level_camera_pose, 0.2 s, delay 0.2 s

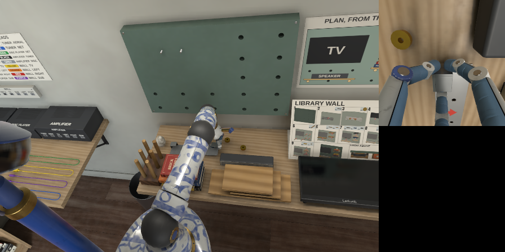R -54 1144 897, 10 100 -3, -67 4 -74, 20, tips 0 -11 147, 10 6 148, -26 15 152. Base. Camera 1186, -13 73 67, 98 18 0
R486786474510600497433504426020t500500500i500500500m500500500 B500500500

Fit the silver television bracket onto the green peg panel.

R484769475535593492436517425005t500505498i493504498m514492497
